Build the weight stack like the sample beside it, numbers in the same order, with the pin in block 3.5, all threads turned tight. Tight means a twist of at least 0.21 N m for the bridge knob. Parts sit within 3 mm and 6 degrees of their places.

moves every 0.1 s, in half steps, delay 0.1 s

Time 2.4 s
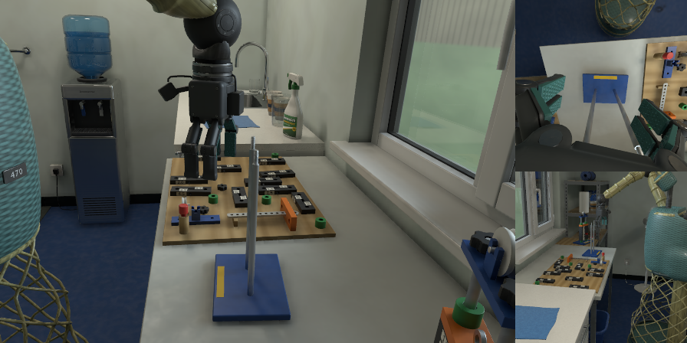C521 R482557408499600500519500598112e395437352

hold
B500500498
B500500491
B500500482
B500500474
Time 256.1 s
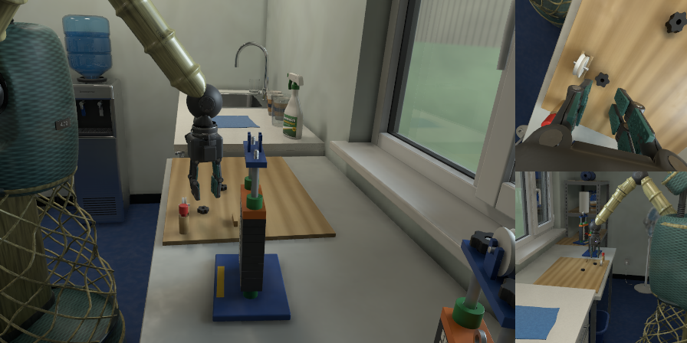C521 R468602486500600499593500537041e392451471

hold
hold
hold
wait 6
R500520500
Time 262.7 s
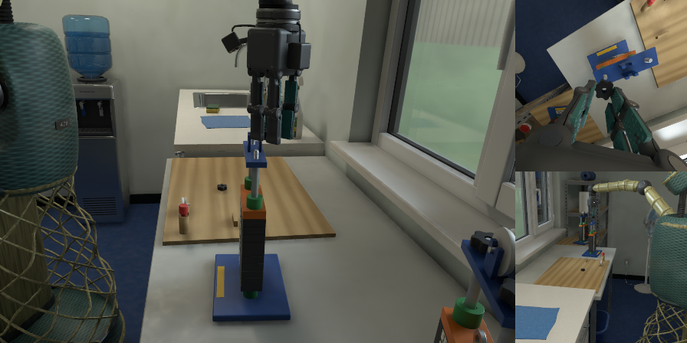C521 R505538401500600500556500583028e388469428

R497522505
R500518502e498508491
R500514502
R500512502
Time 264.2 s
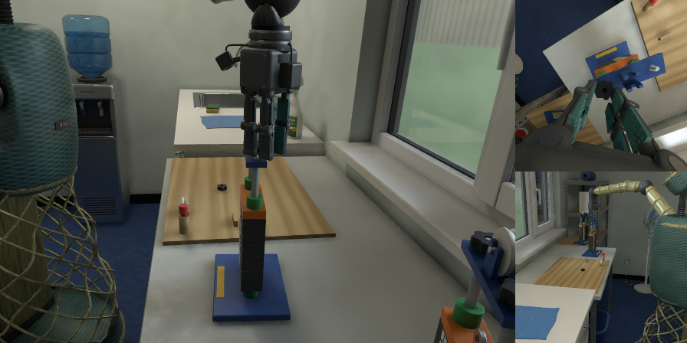C521 R504544402500600500557500582028e387470427

R489502495502590500500
R486502497500608500500e500476527
R484502500500612500500
R483502504502614500500
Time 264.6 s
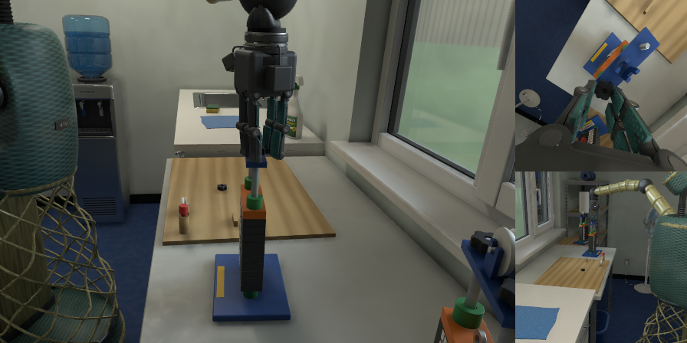C521 R502545400501600500595500531028e387465432

R482502506502614500500
R483502510500616500500e505472548
R486500515500616502510e509476551
R495500511500550502506e507490524
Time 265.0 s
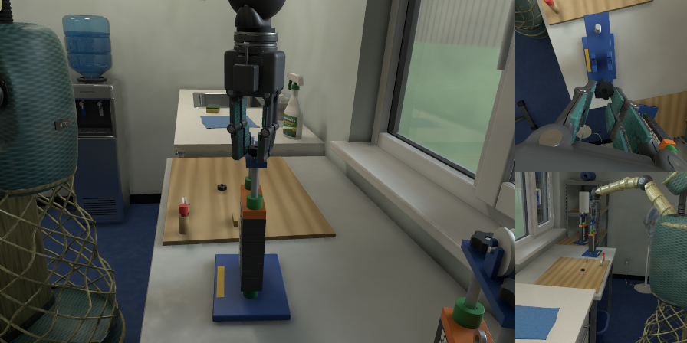C521 R498545400501600500586499448028e388459442

R506496501500456502500
R510496490500402500500
R515500489500388500500
R517502498500388502500e498534454
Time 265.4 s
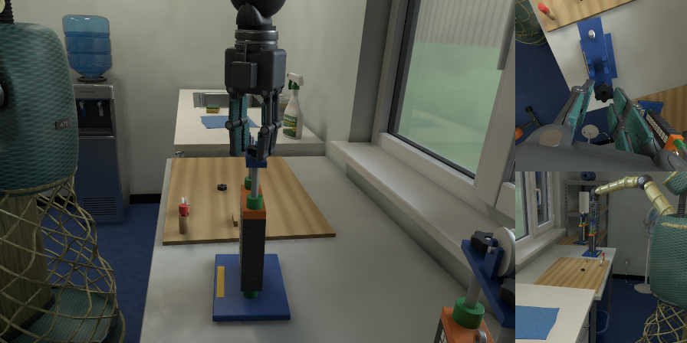C521 R500545400501600500598499478034e387463436

R519498506500386500500
R515498507500386500500
R512498509500388500500
R508500508500422500489
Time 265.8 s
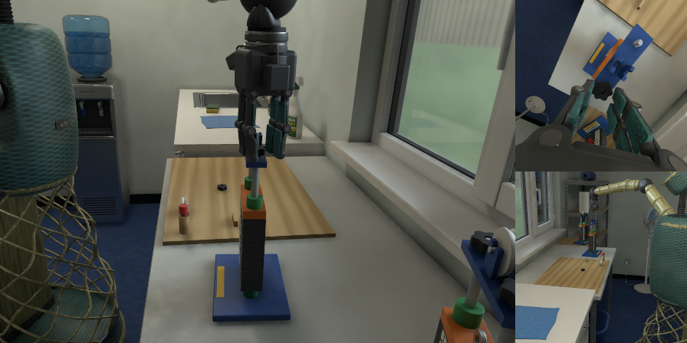C521 R503544401500600500580500559034e387469429

R500502502500510500500e499500498
R491498496500582500500e496484516
R486498497500610500500
R484498498500614500500
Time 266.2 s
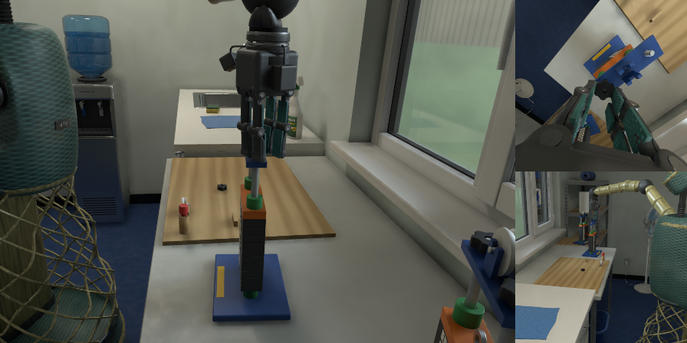C521 R503545400500600500589500545028e387467431

R483498502500616500500
R485498505500614500500e500470543
R486498509500612500500e504472546
R487498511500602500510e506476546
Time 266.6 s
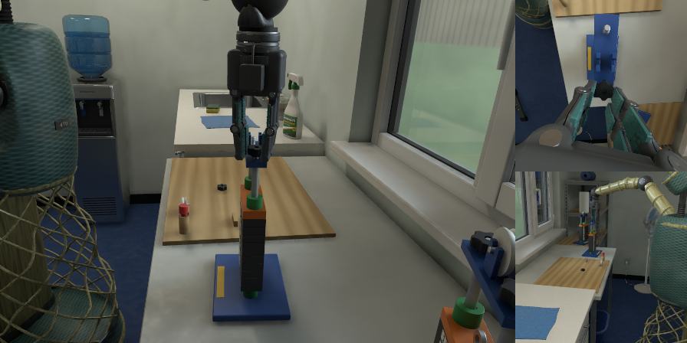C521 R499545400501600500593499463027e387460440

R497498505500528500506
R509496498500436502500
R513500489500392502500
R514504491500386500500e495530450
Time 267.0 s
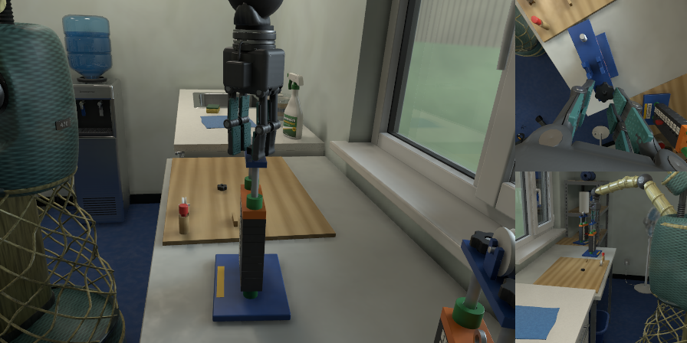C521 R499544401500600500593500464034e388462438

R516500502500388500500e496530454
R517496508500386500500e499530461
R514498509500386500500e500528465
R512500509498388500489e499524469
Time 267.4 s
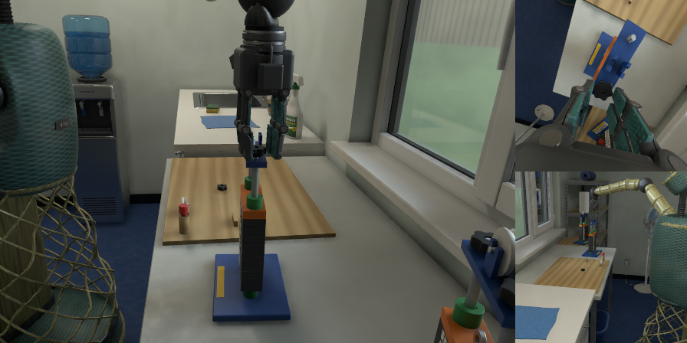C521 R503545401500600500588500547033e387468429

R505502503500446500500
R496500499500538500500
R491500496500596500500
R486500497500612500500
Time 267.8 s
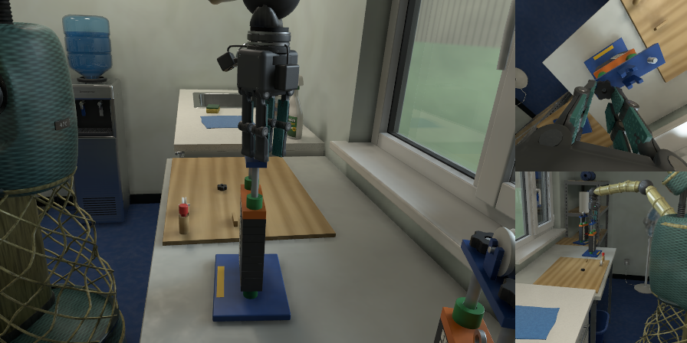C521 R503545401500600500582500557028e387468430

R484500498500614500500e499472533
R483500502500614500500e498470536
R484498507500616500500e502470544
R485498511500614500500e507472551
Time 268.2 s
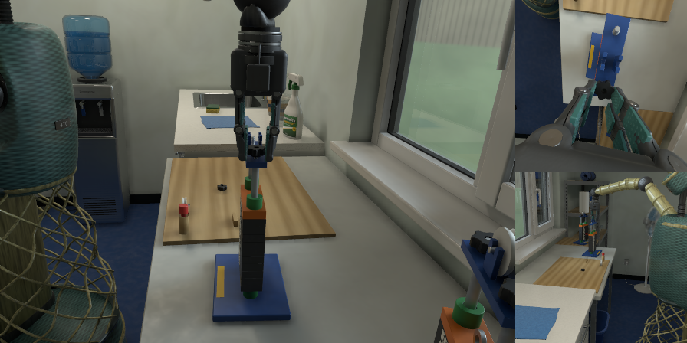C521 R500545400501600500597499477028e387461438

R487498511500600500500
R494498509500556500500
R497498505500518502500
R499498504
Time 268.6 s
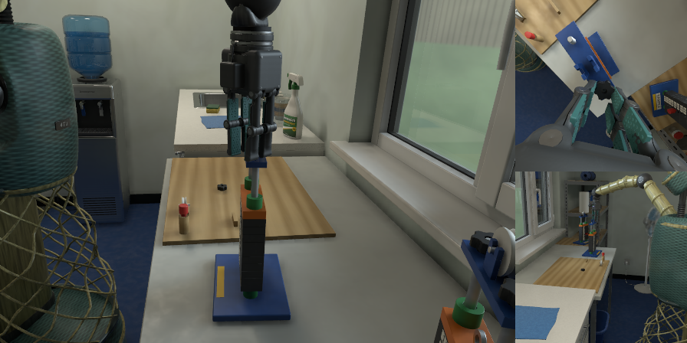C521 R498545401500600499569499427028e388458445

hold
R501498502500484500510
R507498497500442500506
R512500493502404500500
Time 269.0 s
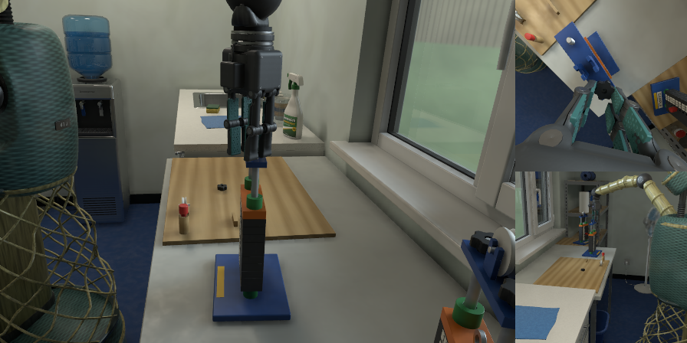C521 R498545401500600499575499434035e388459443

R515500489500388500500e495532443
R516502493500386500500e496532448
R516498502500386500500e497530458
R516498510500386500500e500528465
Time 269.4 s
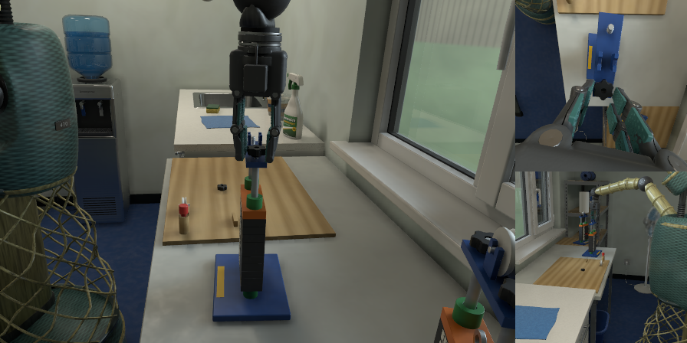C521 R501545400500600500599500510034e387466432

R514500511498388500500e499526467
R512500511498394500489e499522471
R503500503500464500500
R495500497500552500500
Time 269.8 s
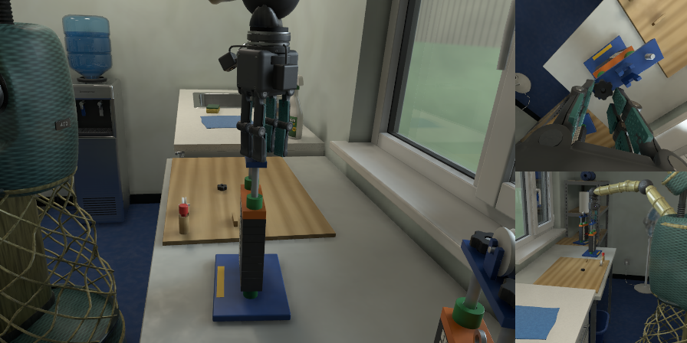C521 R504545401500600500565500576029e387470427

R489498495500602500500
R484498496500614500500e499474531
R484498498500614500500
R483498502500616500500
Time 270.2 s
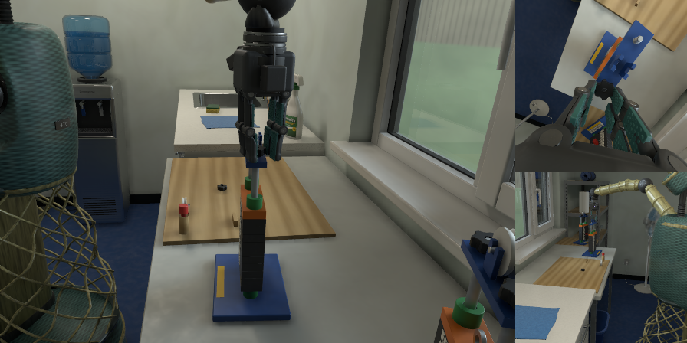C521 R501545400500600500599500515027e387465433

R484498507500614500500
R488496509500614500500e506472546
R494496507500570500510e504486528
R504498501500482500507e498504491
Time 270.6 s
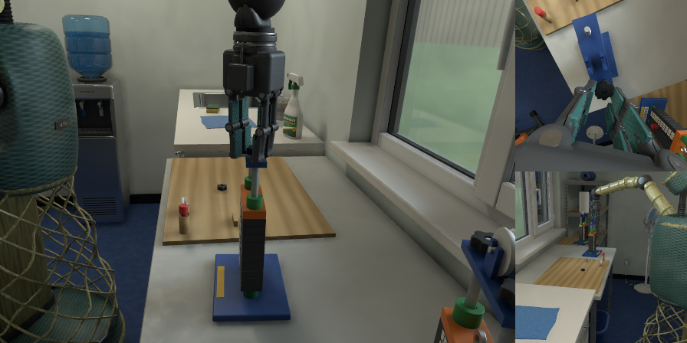C521 R498545401500600500578500438027e388460442

R512498494500414500500
R514500493500390500500
R515502497500386500500e496530454
R518498504500386500500e498532456
